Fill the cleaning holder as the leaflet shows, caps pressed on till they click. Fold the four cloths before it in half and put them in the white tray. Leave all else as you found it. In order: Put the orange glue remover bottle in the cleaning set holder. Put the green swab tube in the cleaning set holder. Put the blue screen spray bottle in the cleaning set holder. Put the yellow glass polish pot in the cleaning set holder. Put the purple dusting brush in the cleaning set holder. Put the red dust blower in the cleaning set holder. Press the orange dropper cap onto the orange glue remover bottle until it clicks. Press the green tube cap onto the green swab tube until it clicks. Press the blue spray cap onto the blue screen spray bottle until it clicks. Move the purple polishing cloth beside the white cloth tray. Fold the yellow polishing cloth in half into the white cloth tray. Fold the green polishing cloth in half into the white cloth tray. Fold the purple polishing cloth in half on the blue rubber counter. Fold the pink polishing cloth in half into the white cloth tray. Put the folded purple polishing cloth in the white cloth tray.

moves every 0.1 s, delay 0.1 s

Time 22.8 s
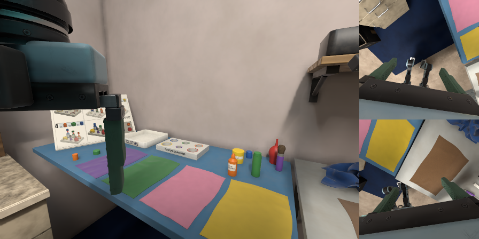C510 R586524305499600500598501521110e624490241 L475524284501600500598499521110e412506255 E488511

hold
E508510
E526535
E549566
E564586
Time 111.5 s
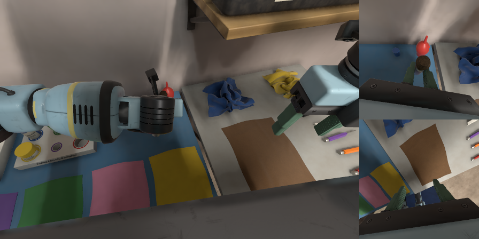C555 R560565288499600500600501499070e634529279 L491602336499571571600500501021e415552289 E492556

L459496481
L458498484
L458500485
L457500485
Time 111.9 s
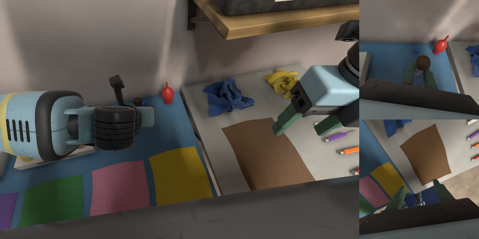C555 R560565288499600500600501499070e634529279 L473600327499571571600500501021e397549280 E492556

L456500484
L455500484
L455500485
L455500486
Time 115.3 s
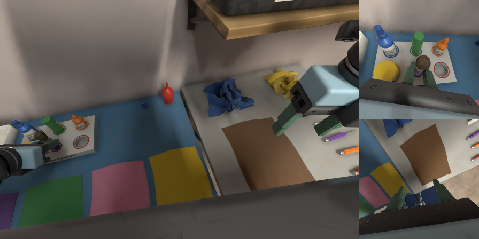C555 R560565288499600500600501499070e634529279 L406612307499571570600500501021e360545213 E492556

L500504500
L500503500
hold
hold
L500502500500500500523
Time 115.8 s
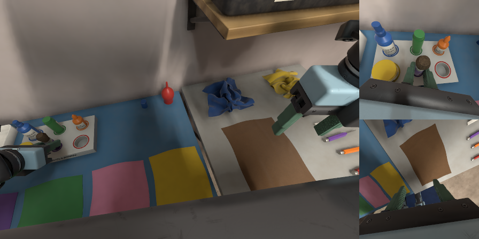C555 R560565288499600501600501499070e634529279 L406613307499571571600500501021e360545214 E492556

hold
hold
hold
hold
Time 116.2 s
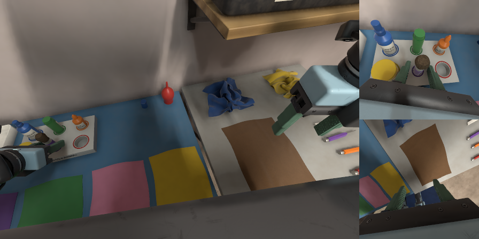C555 R560565288499600500600501499070e634529279 L406614307499571571600500501044e360545214 E492556

hold
hold
hold
L499499498
L498497495
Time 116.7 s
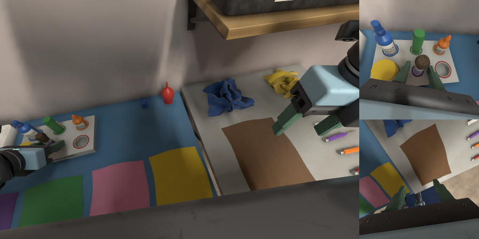C555 R560565288499600500600501499070e634529279 L406614307499571571600500501044e360545214 E492556

L498493492
L499490489
L501485485
L504481483
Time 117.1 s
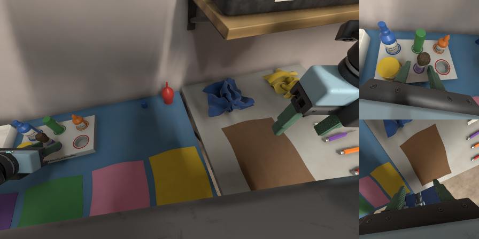C555 R560565288499600500600501499070e634529279 L406611304499571571600500501044e360544209 E492556

L509479486
L508486493
hold
hold
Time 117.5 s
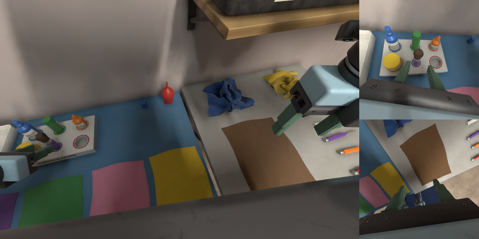C555 R560565288499600500600501499070e634529279 L408603298499571571600500501044e360542203 E492556

hold
hold
L500498500498501500500
L500495500496501499500
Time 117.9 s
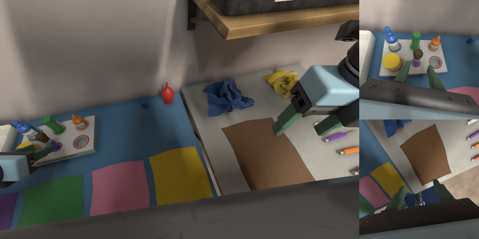C555 R560565288499600500600501499070e634529279 L408603298499571571600500501044e360542203 E492556

L500490499494500499500
L502486499491499500500
L507485500488499500500
L513485501486500499500
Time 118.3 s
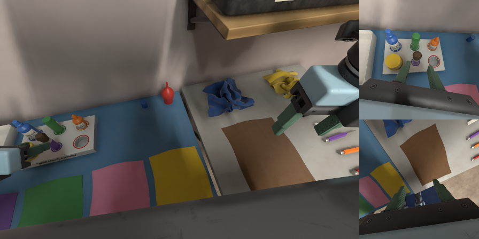C555 R560565288499600500600501499070e634529279 L409598298500578562600500501044e360541204 E492556

L527487506486499499500e500496549
L540489512487498500503e505492569
L545493516491497501500e511491573
L545497517496498500510e517492565
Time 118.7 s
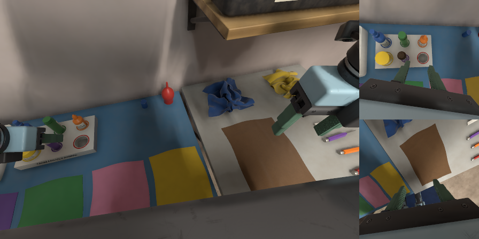C555 R560565288499600500600501499070e634529279 L422593301499589546600500503047e361540224 E492556

L544498518e521496558
L542499518501499500514e523498553
L542500519502499500500
L541500521502499500508
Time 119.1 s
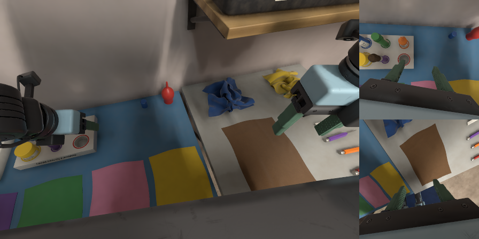C555 R560565288499600500600501499070e634529279 L441592308498589545600500505071e370537251 E492556

L541500522
L540500522502500500500
L540500524
L540500526e537498533
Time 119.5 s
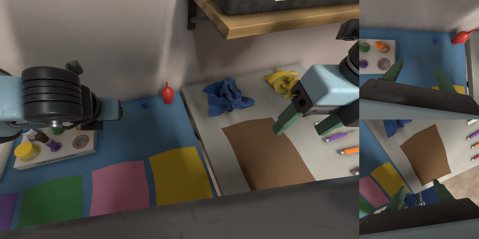C555 R560565288499600500600501499070e634529279 L459592318497589546600500506078e384538270 E492556

L541500530e540498531
L541500533e542499528
L540500534
L538501534
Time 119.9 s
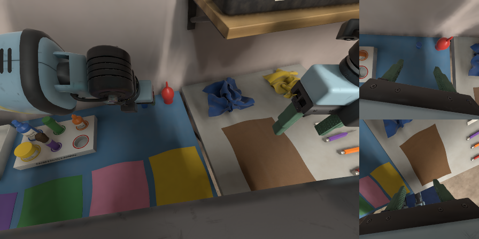C555 R560565288499600500600501499070e634529279 L477592331497589546600500506078e402537284 E492556

L533501532
L527501529
L520503524
L514505520
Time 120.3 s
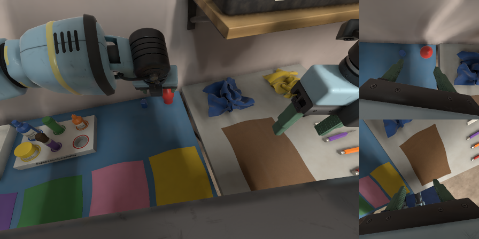C555 R560565288499600500600501499070e634529279 L491593344497589546600500506078e418538291 E492556

L508511517
L506517514
L504519510
L502516507
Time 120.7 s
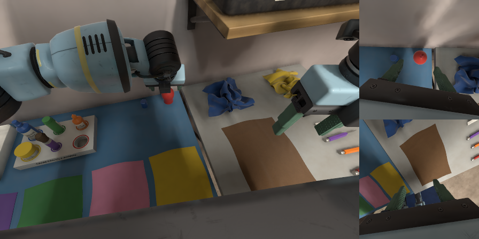C555 R560565288499600500600501499070e634529279 L495599351497588547600500506078e426541293 E492556

L500512504
L500507502
hold
L500501500
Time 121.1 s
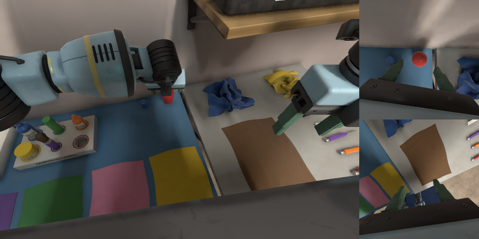C555 R560565288499600500600501499070e634529279 L495603353498588547600500506078e427544293 E492556

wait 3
L500501501
L500503502500500500497
L500506503
L500509504
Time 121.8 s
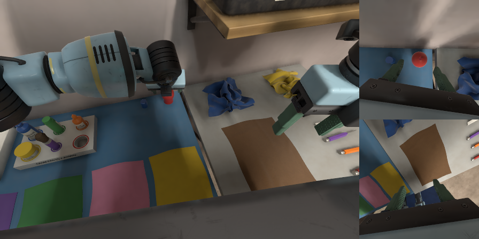C555 R560565288499600500600501499070e634529279 L495604353498588547600500506075e428545293 E492556

L499511506
L500513507500500500495
L500515508
L500515508
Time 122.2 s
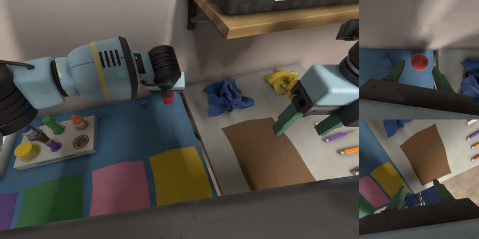C555 R560565288499600500600501499070e634529279 L495608356497588547600500506070e429547293 E492556

L500512507
L499509505
L500506503
L500504502500500500497
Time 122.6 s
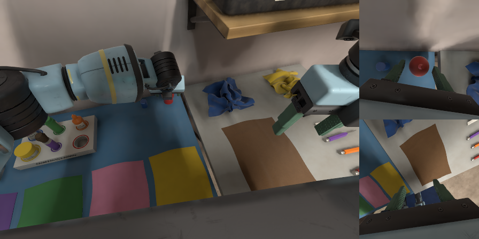C555 R560565288499600500600501499070e634529279 L495614359497588547600500506070e431550293 E492556

hold
hold
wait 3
L500500500500500500495
hold
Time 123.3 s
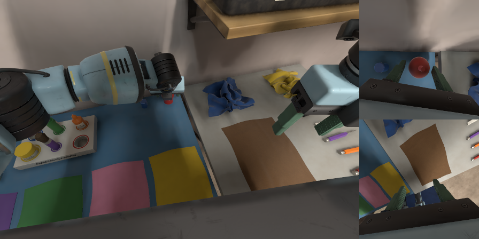C555 R560565288499600500600501499070e634529279 L495615359497588547600500506067e432551293 E492556

L500500500500500500495
hold
L500500500500500500495
hold
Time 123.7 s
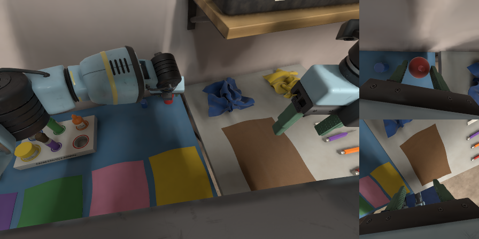C555 R560565288499600500600501499070e634529279 L495615359497588547600500506058e432551293 E492556

L500500500500500500495
hold
L500500500500500500495
hold
L500500500500500500495
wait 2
L500498500
L500495499
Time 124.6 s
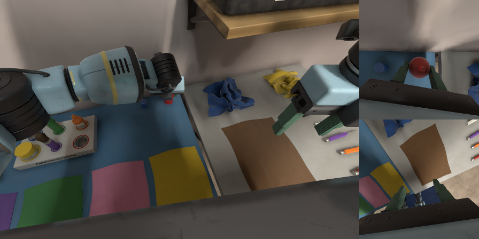C555 R560565288499600500600501499070e634529279 L495615359497588547600500506049e432551293 E492556

L500490498
L499487496
L496485491
L492484486
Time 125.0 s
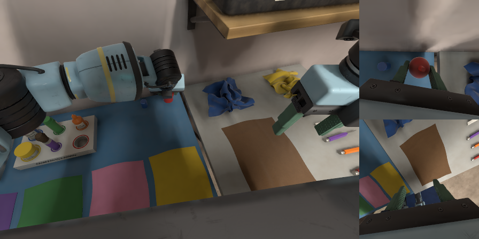C555 R560565288499600500600501499070e634529279 L495611358497588547600500506049e430549293 E492556

L483485479
L473487472
L466489468
L463491467
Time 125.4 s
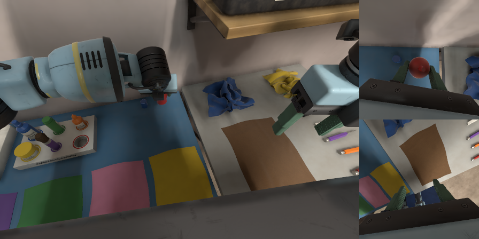C555 R560565288499600500600501499070e634529279 L487605349498588547600500506049e419545291 E492556

L463495468
L464497470499499500500
L463498471499497500500
L462498471499496500500
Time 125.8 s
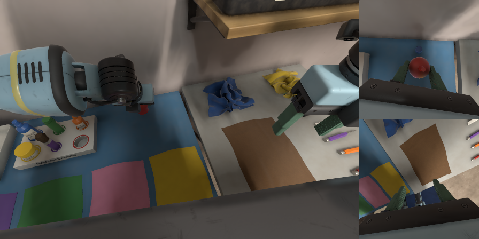C555 R560565288499600500600501499070e634529279 L471602335498588547600500506049e401542283 E492556

L461499471500495500500
L461500472500494501500
L462500474499495500500
L464500478499496500500
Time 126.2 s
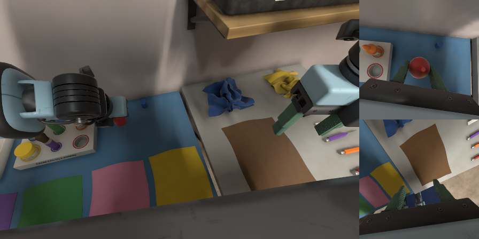C555 R560565288499600500600501499070e634529279 L454601323494588547599500513049e386542272 E492556

L466500483500497500500e476496470
L468500486
L468500488
L469502490
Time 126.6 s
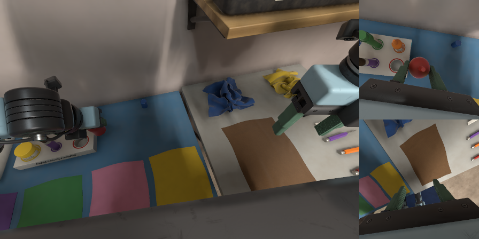C555 R560565288499600500600501499070e634529279 L439601315492588546599499517049e374541258 E492556

L472504491
L476504493
L483505495
L490507497
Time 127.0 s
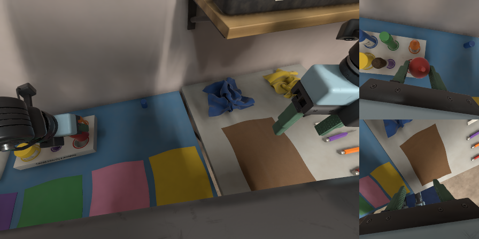C555 R560564288499600500600501499070e634529279 L427602311492588546599499517049e367541245 E492556

L495509498
L497509499
L498507500
L499505500
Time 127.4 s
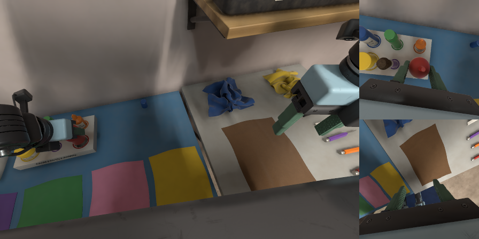C555 R560565288499600500600501499070e634529279 L424606310492588546599500517049e366543242 E492556

hold
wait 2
L500500500
L500501500
L500502500
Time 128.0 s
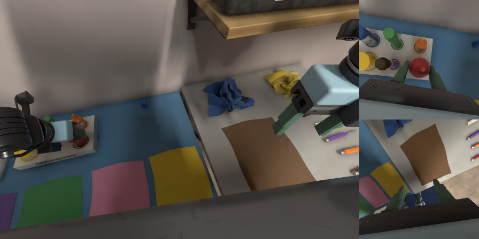C555 R560565288499600500600501499070e634529279 L424607310492588546598499517049e366543242 E492556

L500503500
L500504500
L500505500
L500505500
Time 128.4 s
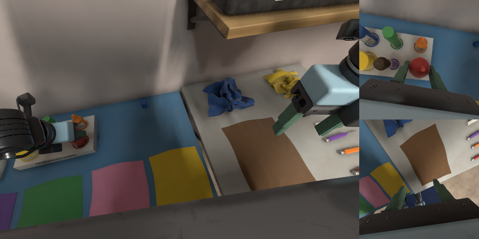C555 R560565288499600500600501499070e634529279 L424608310492588546598499517049e366544242 E492556

L500506500
L500507500
L500508500
L500507500
